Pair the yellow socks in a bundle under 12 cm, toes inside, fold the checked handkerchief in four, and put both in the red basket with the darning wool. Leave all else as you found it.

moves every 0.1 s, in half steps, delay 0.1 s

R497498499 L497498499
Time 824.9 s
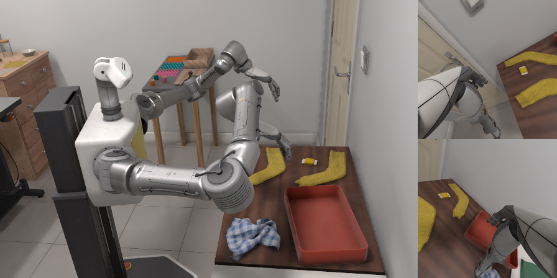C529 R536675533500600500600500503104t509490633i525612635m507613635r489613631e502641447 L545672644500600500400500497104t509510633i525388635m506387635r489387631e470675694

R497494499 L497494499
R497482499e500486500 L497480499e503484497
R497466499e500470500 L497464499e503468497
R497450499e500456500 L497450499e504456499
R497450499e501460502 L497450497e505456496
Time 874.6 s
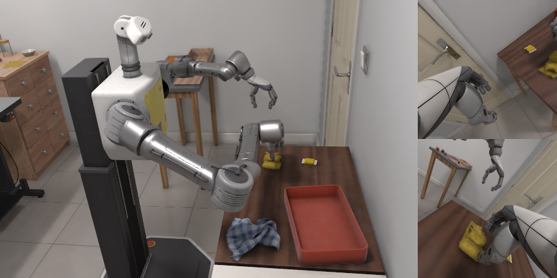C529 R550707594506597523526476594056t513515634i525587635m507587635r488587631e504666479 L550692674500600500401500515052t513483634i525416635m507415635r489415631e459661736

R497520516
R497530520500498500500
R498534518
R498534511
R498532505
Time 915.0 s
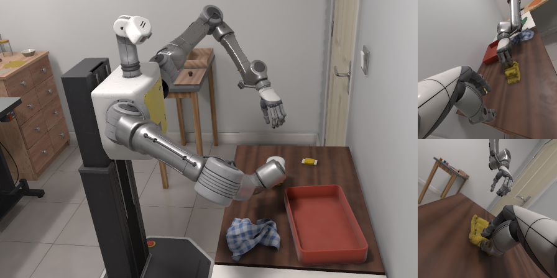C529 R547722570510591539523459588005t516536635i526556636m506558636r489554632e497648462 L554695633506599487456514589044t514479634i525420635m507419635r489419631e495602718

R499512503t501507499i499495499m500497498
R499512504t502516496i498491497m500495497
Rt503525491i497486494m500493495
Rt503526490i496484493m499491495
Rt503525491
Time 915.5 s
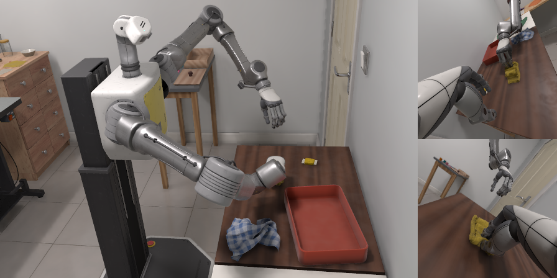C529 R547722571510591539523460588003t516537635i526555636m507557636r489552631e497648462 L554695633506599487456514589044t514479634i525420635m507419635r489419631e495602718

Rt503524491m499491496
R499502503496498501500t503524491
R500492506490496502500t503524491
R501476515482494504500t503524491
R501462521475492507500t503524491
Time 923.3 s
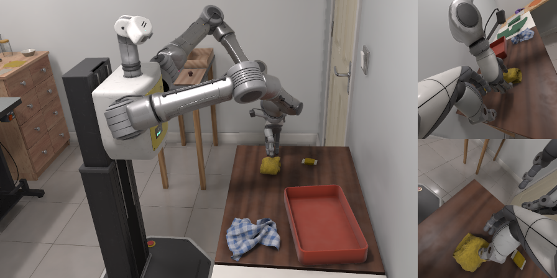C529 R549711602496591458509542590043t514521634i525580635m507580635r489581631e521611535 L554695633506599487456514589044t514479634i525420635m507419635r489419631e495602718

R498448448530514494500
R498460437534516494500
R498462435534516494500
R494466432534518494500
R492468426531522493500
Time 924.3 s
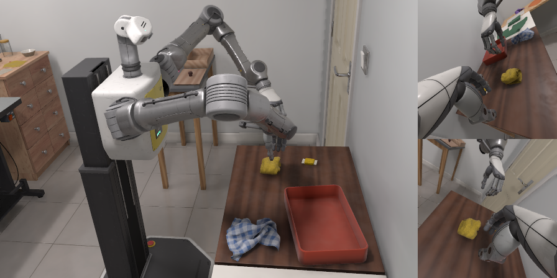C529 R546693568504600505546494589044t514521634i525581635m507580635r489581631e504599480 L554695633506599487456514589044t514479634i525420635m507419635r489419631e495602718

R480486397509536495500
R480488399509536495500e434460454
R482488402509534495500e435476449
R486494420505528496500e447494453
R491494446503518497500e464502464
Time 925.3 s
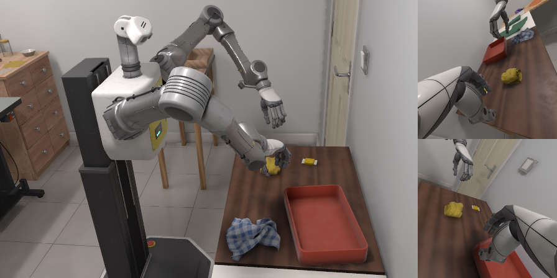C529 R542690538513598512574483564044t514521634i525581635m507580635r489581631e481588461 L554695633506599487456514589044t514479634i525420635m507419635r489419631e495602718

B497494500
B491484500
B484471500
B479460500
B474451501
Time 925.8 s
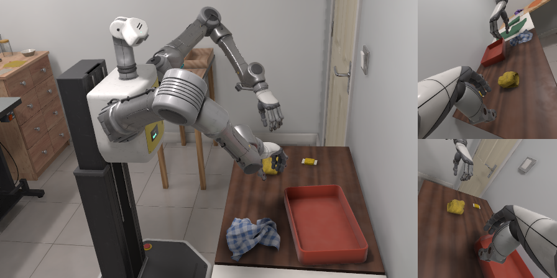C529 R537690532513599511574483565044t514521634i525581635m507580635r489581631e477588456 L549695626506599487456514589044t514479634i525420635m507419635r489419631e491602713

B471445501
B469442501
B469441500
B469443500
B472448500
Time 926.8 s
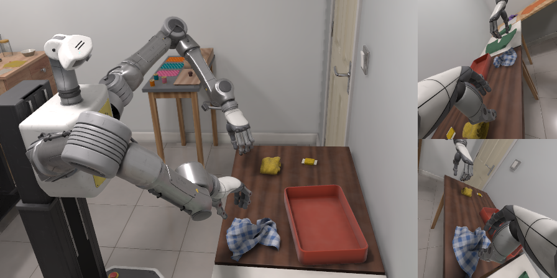C529 R504690487513598512574482565044t514521634i525581635m507580635r489581631e444588412 L516694582506599488456514589044t514479634i525420635m507419635r489419631e458602668

hold
hold
hold
hold
hold
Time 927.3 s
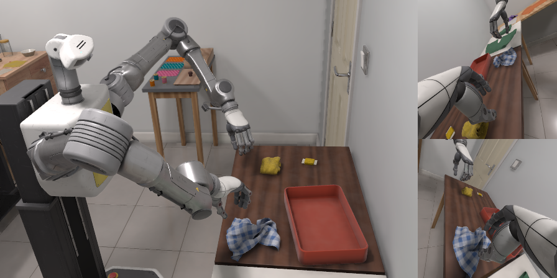C529 R504690488513599512574483565044t514521634i525581635m507580635r489581631e444588411 L516695583506599487456514589044t514479634i525420635m507419635r489419631e457602668

hold
hold
hold
Le503512503
Le501520508
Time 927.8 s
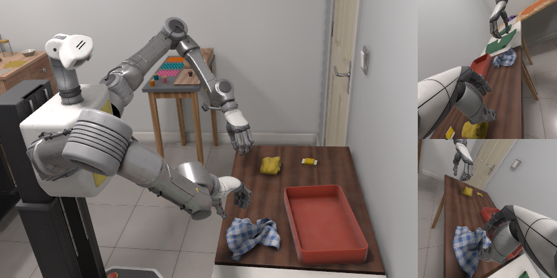C529 R504690488513598512574483565044t514521634i525581635m507580635r489581631e444588411 L516695583506599487456514589044t514479634i525420635m507419635r489419631e457602668

Le500526511
Le498526511
Le498532511
Le498534511
Le498536511
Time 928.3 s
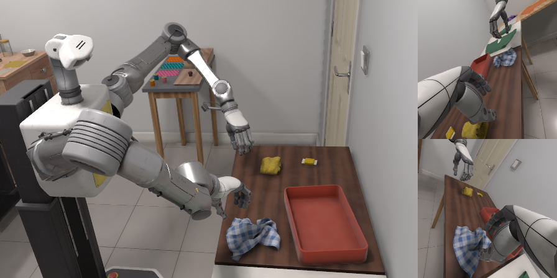C529 R504690488513598512574483565044t514521634i525581635m507580635r489581631e443588411 L516695583506599488456514589044t514479634i525420635m507419635r489419631e455609671

Le497540514
Le497542514
L497498499e499542509
Le497542510
Le497548510
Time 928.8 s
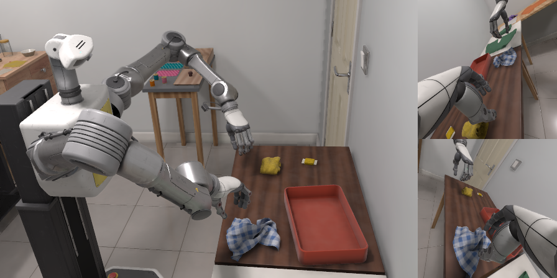C529 R504690488513598512574483565044t514521634i525581635m507580635r489581631e444588411 L516695583506599488456514589044t514479634i525420635m507419635r489419631e454617674

Le494550513
Le495554510
Le496556508
Le495560508
Le498560505
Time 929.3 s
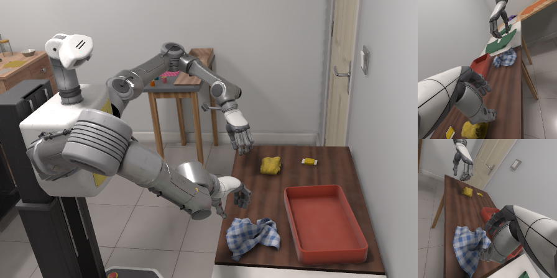C529 R504690488513598512574483565044t514521634i525581635m507580635r489581631e444588411 L516695583506599487456514589044t514479634i525420635m507419635r489419631e452629677

hold
hold
hold
hold
hold
Re496520484
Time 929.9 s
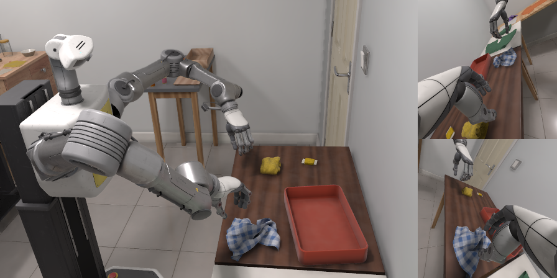C529 R504690488513598512574483565044t514521634i525581635m507580635r489581631e443588411 L516695583506599487456514589044t514479634i525420635m507419635r489419631e451636678

Re492530473
Re489536470 Le504510499
R497498499e490536472
Re490540472
Re490542472
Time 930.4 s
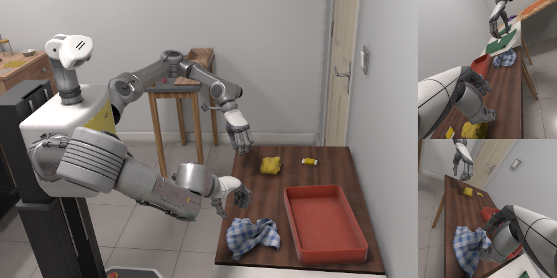C529 R504690488512599512574483565044t514521634i525581635m507580635r489581631e441593406 L516695583506599487456514589044t514479634i525420635m507419635r489419631e450637678

Re490546472
Re488548472
Re488554472
Re488560472
Re488564472
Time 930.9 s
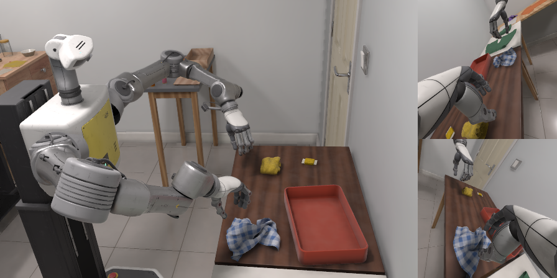C529 R504690488512599511574483565044t514521634i525581635m507580635r489581631e438604399 L516695583506599487456514589044t514479634i525420635m507419635r489419631e450637678

Re489568476
Re487574475
Re489578481
Re487586481
Re488590485
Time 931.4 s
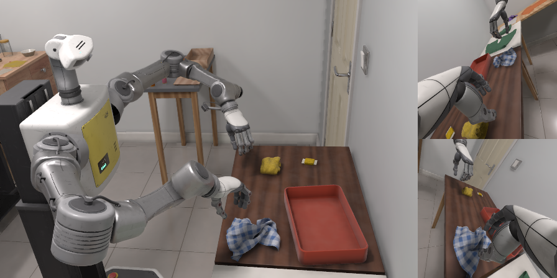C529 R504690488512599511574483565044t514521634i525581635m507580635r489581631e434622392 L516695583506599487456514589044t514479634i525420635m507419635r489419631e450637678

Re491594493
Re492586496
hold
hold
hold
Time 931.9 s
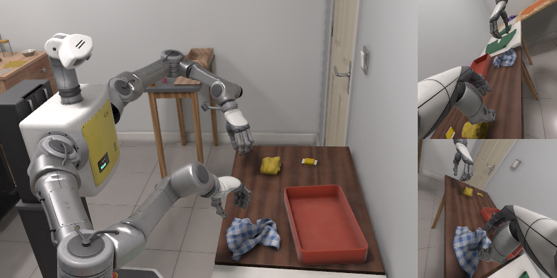C529 R504690488512599511574483565044t514521634i525581635m507580635r489581631e432641390 L516695582506599487456514589044t514479634i525420635m507419635r489419631e451636678

hold
L496502484
L493510464503498501500
L490520431505496502500
L486526409508496504500e575536449
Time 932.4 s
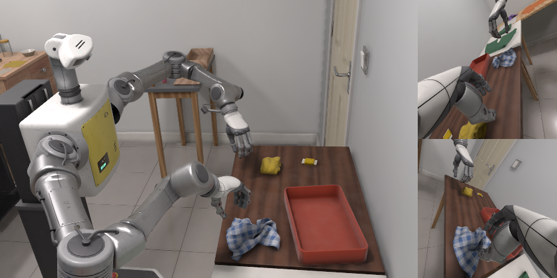C529 R504690488513599511574483565044t514521634i525581635m507580635r489581631e432641390 L515697578505599488455513588044t514479634i525420635m507419635r489419631e453638677

L486524416508500504500e558606449
L490514438506502500500e526688442
L493510464504496501500e495736423
L496510476503492501500e490686419
L494512472e499618426
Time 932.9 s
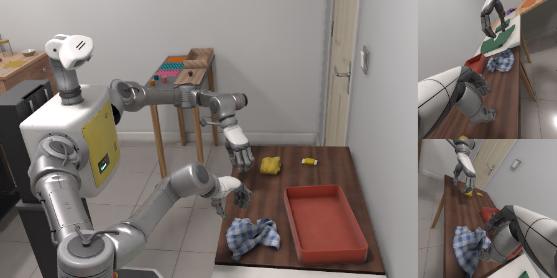C529 R504690488513599511574483565044t514521634i525581635m507580635r489581631e432641390 L513702562503600493453507588044t514479634i525420635m507419635r489419631e463670662

L494512460504498501500e509586424
L491522433507498502500e514608380
L487530407510496503500e513618342
L484534391510494505500e509602331
L483534387510494505500e503574339
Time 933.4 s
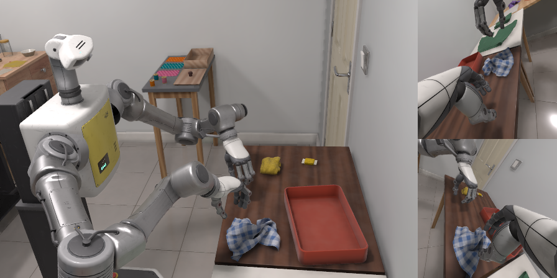C529 R504690488513599511574483565044t514521634i525581635m507580635r489581631e432641390 L511708546500600498449502586044t514479634i525420635m507419635r489419631e464700636

L483532389510496503500e498552354
L484532397510496503500e493538370
L488524419507496502500e493524405
L492516448504498501500e495512438
L495506474
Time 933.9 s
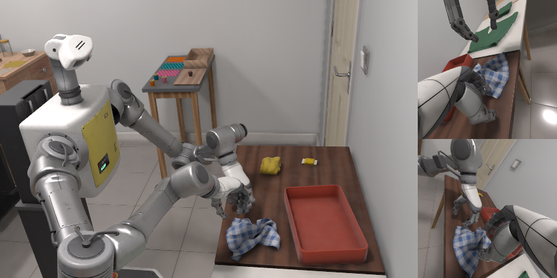C529 R504690488513599511574483565044t514521634i525581635m507580635r489581631e432641390 L508716522496600505445493583044t514479634i525420635m507419635r489419631e463713602

hold
hold
hold
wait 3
L499500504
hold
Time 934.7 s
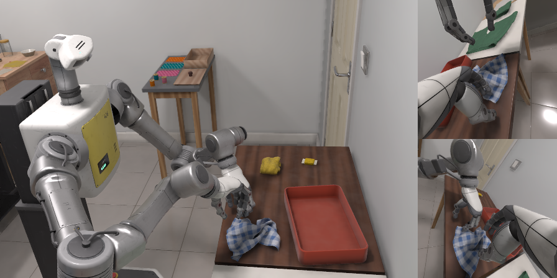C529 R504690488513599512574483565044t514521634i525581635m507580635r489581631e432641390 L508716520496600506445493584044t514479634i525420635m507419635r489419631e462714598

L499498503
hold
hold
L497492516499500498500
L497484533
L495472562495500498500
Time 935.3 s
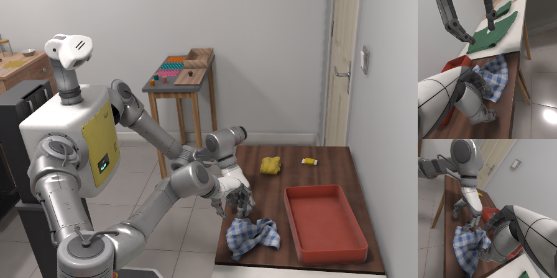C529 R504690488513599512574483565044t514521634i525581635m507580635r489581631e432641390 L508716521497600506446493584044t514479634i525420635m507419635r489419631e462714599

L495462585492500496500
L493456598492500495500
L492454601494500494500
L493454603492500496500
L493452603492500496500
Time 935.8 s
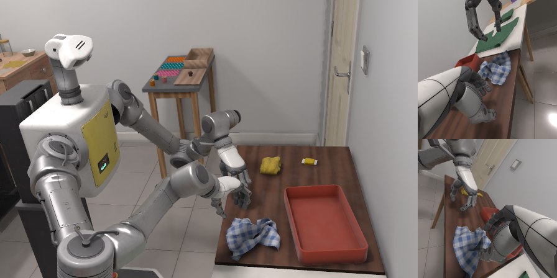C529 R504690488513599512574483565044t514521634i525581635m507580635r489581631e432641390 L507707540501600500445501584044t514479634i525420635m507419635r489419631e459714614

L494454600492500496500
L494456594494500496500
L495466574497500497500
L497478550497500499500
L498488524
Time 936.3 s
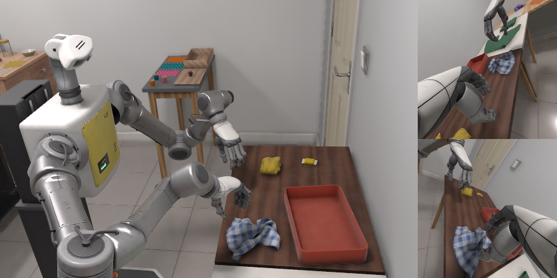C529 R504690488513599512574483565044t514521634i525581635m507580635r489581631e432641390 L506696564505600493445508583044t514479634i525420635m507419635r489419631e454712629

hold
hold
hold
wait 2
L497496497499502498500
L497492491498508494500e503496503
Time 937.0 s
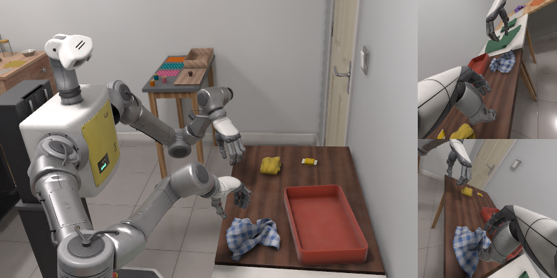C529 R504690488513599511574483565044t514521634i525581635m507580635r489581631e432641390 L506695567505600493445509583044t514479634i525420635m507419635r489419631e454711631

L494486479495516491500e507492508
L491478469491524486500e509486514
L487470458488532483500e513480519
L480464450484540480500e515474524
L473456442477546478500e517470528
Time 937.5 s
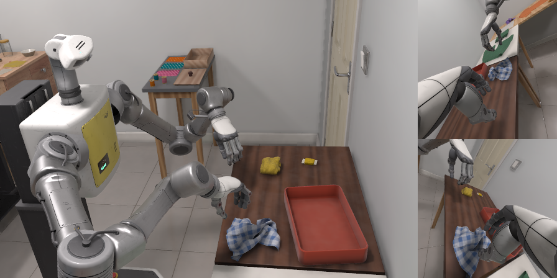C529 R504690488513599511574483565044t514521634i525581635m507580635r489581631e432641390 L504690560512598486461518590044t514479634i525420635m507419635r489419631e456708634

L466448436471548479500e517466530
L462440435465548481500e517460534
L459434438462546484500e516456539
L462428443455540488500e517452541
L472422451450530492500e514448544
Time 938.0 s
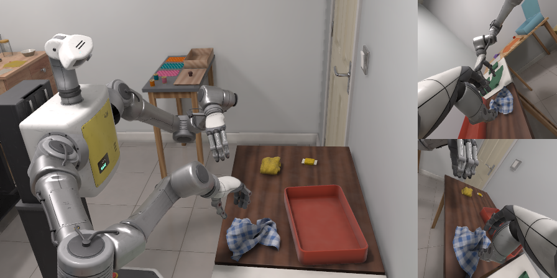C529 R504690488513599511574483565044t514521634i525581635m507580635r489581631e432641390 L496677543518589457504543590044t514479634i525420635m507419635r489419631e461698642

L490420461448518498500e512444545
L517422470450504503500e510438545
L551432483455488510500e507436544
L587450498461470514500e503434544
L621478518470452517500e499434543
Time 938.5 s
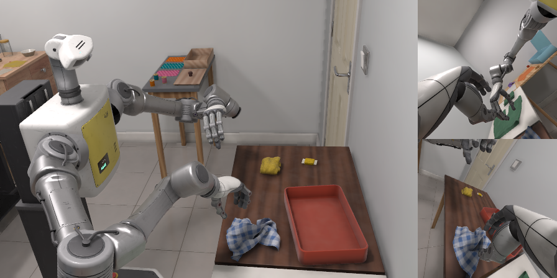C529 R504690488513599511574483565044t514521634i525581635m507580635r489581631e432641390 L497656532512564424514575565044t514479634i525420635m507419635r489419631e464682654

L645506537482438521500e497434539
L644526546493436522500e500440530
L612530534502444523500e509452514
L570528511506458523500e518466498
L533526490511470524500e525476487
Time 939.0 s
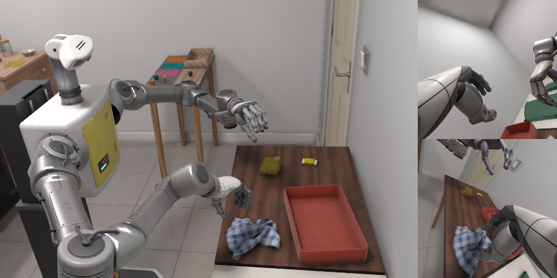C529 R504690488513599511574483565044t514521634i525581635m507580635r489581631e432641390 L530657539536558427473582551044t514479634i525420635m507419635r489419631e465665663

L511538483518476525500e528478483
L495558487529480528500e528476483
L479574495538486529500e525472487
L463584503545494530500e523470487
L448588510547500530500e519474489
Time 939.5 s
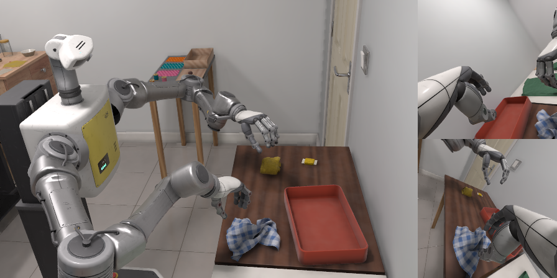C529 R504690488513599511574483565044t514521634i525581635m507580635r489581631e432641390 L534670538533578447445562557044t514479634i525420635m507419635r489419631e471659660

L440584515548506527500e519474489
L435576519545510524500e517476489
L434564524542514523500e516478490
L437552525537514519500e513482489
L445540524531512516500e512482491
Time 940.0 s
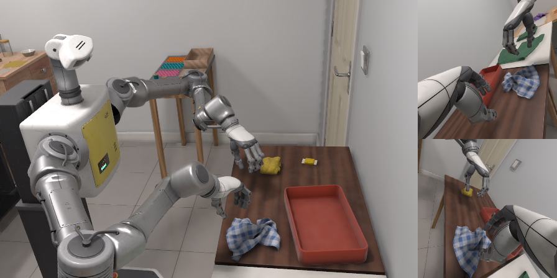C529 R504690488513599511574483565044t514521634i525581635m507580635r489581631e432641390 L518692543511598481439521577044t514479634i525420635m507419635r489419631e474654658

L458528519524510513500e511484494
L469518513516508509500e508492493
L482510509508506505500
hold
hold
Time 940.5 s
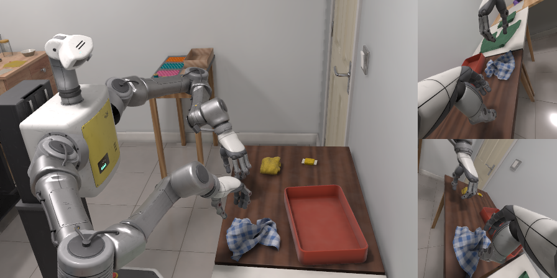C529 R504690488513599511574483565044t514521634i525581635m507580635r489581631e432641390 L508700549500600499445501584044t514479634i525420635m507419635r489419631e476651657

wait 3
L497498499
hold
hold
L498506484503500501500
L498518465
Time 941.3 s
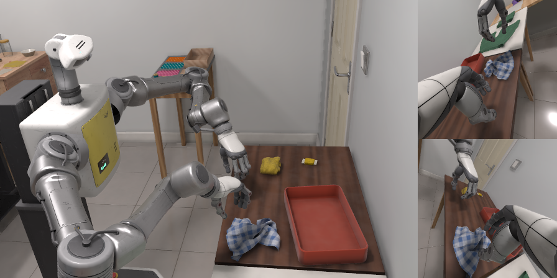C529 R504690488513599511574483565044t514521634i525581635m507580635r489581631e432641390 L508700548500600500445500584044t514479634i525420635m507419635r489419631e476651657

L498534437503502501500
L497546416505504502500
L497552403505504502500
L497552403505502502500
L495548421505502502500
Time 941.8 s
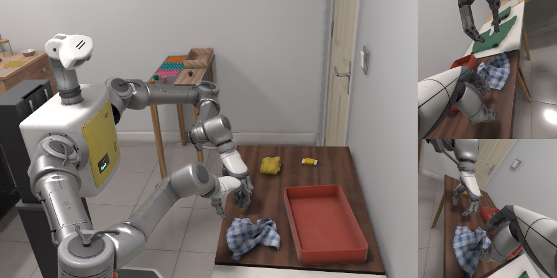C529 R504690488513599511574483565044t514521634i525581635m507580635r489581631e432641390 L508711530497600504447495585044t514479634i525420635m507419635r489419631e486661640

L495542444
L496540472
L497536492
L493530509
L489522521
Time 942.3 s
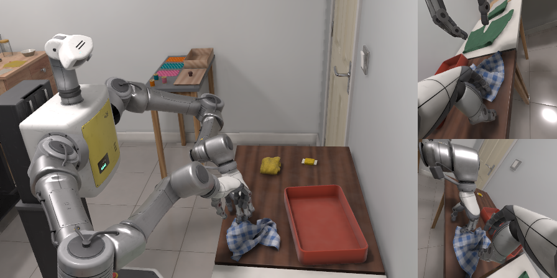C529 R504690488513599511574483565044t514521634i525581635m507580635r489581631e432641390 L507721519496600506448493585044t514479634i525420635m507419635r489419631e489671627

L479512535e484502533
L473502544t500497500i500501500m500502500r500502500
L469502550t500498500i499500500m500500501r500504500
L470502547496500499500t501493499i500503500m500501500r500505500
L479506535487500492500t500499500i500501500m500501500r500501500
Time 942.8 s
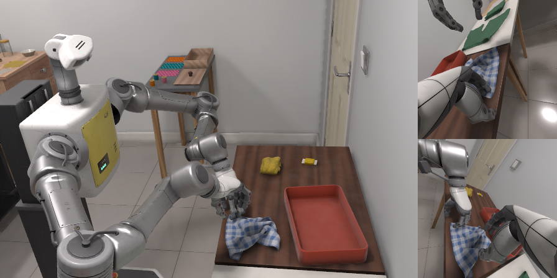C529 R504690488513599512574483565044t514521634i525581635m507580635r489581631e432641390 L502723529497600505448494585042t514477634i525419635m507420635r489422631e484672635

L485508523476500485500t500499500i500504500m500503500r499500500
L489510517468500482500t500495499m500502500r500502500
L489512517465500479500t500501500i500501500m500501500r500501500
L489512517465500479500t500499500i500501500m500501500r500501500
L490512514465500479500t499503501r500498500
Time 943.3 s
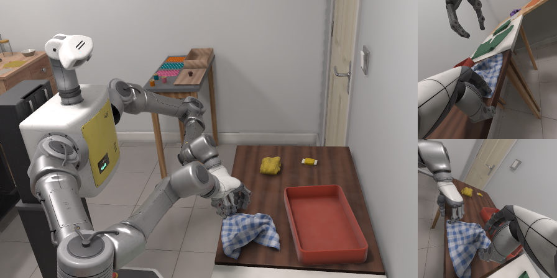C529 R504690488513599512574483565044t514521634i525581635m507580635r489581631e432641390 L499725533511598481449522583035t515473634i525423635m507422635r489424631e469682649

L490512514465500479500m500502500
L490514514465500479500t500501500r500499500
L490514514465500479500
L490514514467500478500
L491512512472500480500
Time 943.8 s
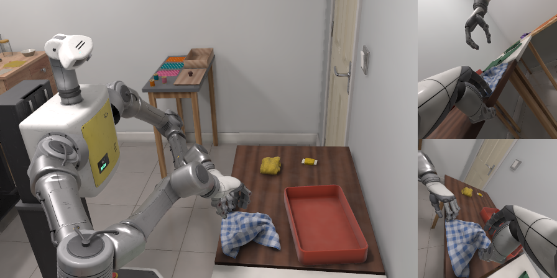C529 R504690488513599512574483565044t514521634i525581635m507580635r489581631e432641390 L498728535528584453457554572036t514475634i525424635m507423635r489423631e442699657

L495510510478500487500t500499500i500501500m500502500r500502500
L496504506487498492500t501496500i500504500m500501500r500505500
L498498505r500505500
L497494503t501496500i500505500r500505500
L499492503t501497500i500506500r500505500
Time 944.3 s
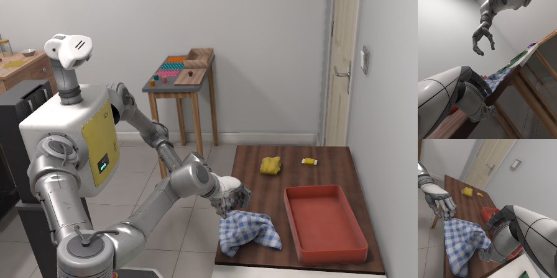C529 R504690488513599511574483565044t514521634i525581635m507580635r489581631e432641390 L497728537535574443461567564031t515472634i525426635m507423635r489427631e424709655

L497490503t500497500i500505500r500505500
L497490503t500497500i500506500r500505500
L497490503t500497500i500506500r500505500
L498490501t500497500i500506500r500505500
L500490500t500497501i500506500r500505500
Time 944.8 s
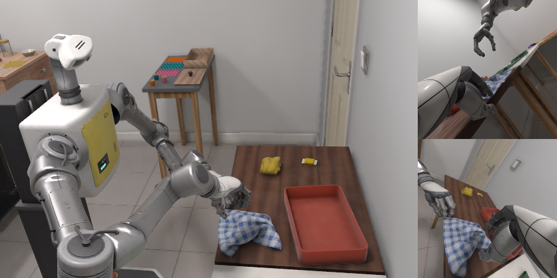C529 R504690488513599511574483565044t514521634i525581635m507580635r489581631e432641390 L497727537535574443461567564022t516467634i525435636m507423635r489435631e424708656

L501492497t500497501i500506500r500505500
L501492497t501496500i500506500r500505500
L499492498t501494500i500506500r500506500
L499494498t501494500
L499494498t501495500i500503499
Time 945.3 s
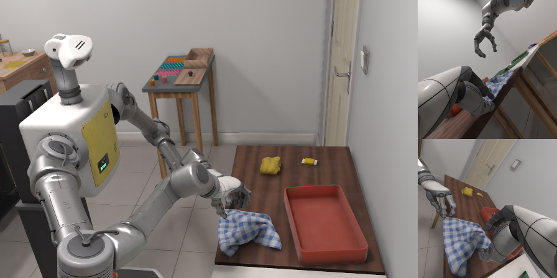C529 R504690488513599511574483565044t514521634i525581635m507580635r489581631e432641390 L497725537535574443461567564012t517461635i525443636m507423635r489444632e426708656

Lt501494500
Lt500497499i500502499m500501500r500496500
Lt501491497i499505498m500504499
Lt500497500i500501500m500503500r500501500
Lt500498500m500505500r500503500
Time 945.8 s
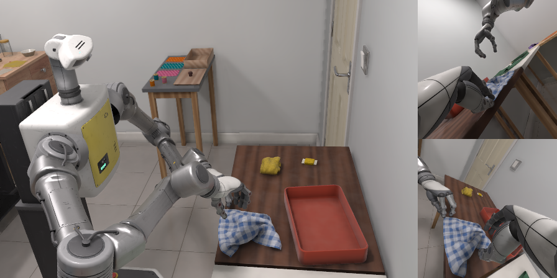C529 R504690488513599511574483565044t514521634i525581635m507580635r489581631e432641390 L497724536535574443461567564004t518455634i525445636m507426635r489442632e426708656

Lm500504500
R498500501 L498498501m500505500
R496508506500502500500 L502492506503500503500m500505500
R494518513499504503500 L507484514508500505500m500505500
R492538524497506503500 L517474528516500509500m500505500
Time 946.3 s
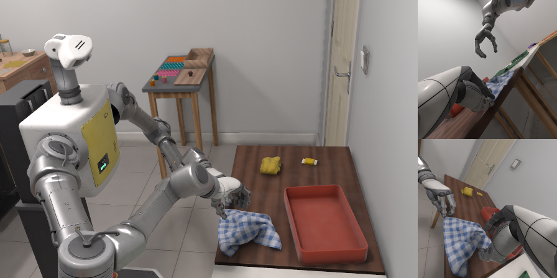C529 R503691488513599511575483564044t514521634i525581635m507580635r489581631e432642390 L498723537534576444460565565001t517455635i526444636m507433635r489445631e427707656

R488556532496508506500 L522472543519500512500m500505500
R486566537494510506500 L524478555522498513500m500505500
R486562537494512506500 L525486563522496513500m500505500
R489548529495508504500 L526490565522496513500m500505500
R492530518496506501500 L525492563519498512500m500505500
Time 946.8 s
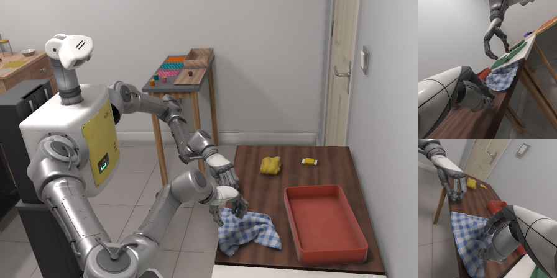C529 R501706496508600506581490558044t514521634i525581635m507580635r489581631e439656397 L503719550526587459453549574000t517455635i526444636m507441635r489445631e441686668

R494514506498502501500 L520492550516498509500t501494498i499504498m500501499
L513494536511498507500
L506496517506498504500i499503499
hold
R498498501
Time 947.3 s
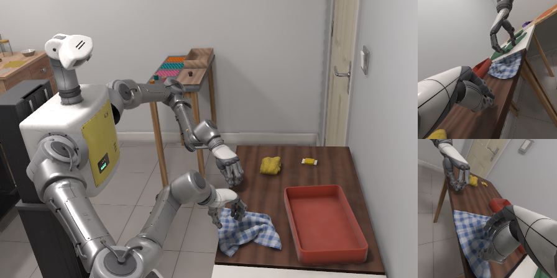C529 R500709498507600505581491557044t514521634i525581635m507580635r489581631e440660399 L507719560520593468449538577000t518454634i526444636m507442634r489445631e447668674

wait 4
L497498499
hold
hold
L493500488t500498499i499501499m500498500r500497500
L489500474499496498500t498510500i501490501m500490501r500490500e510524486
L487500464499494498500t496521500i501482501m500484501r500478500e511538477
L488500462499492498500t496524500i500480500m500484500r500483500
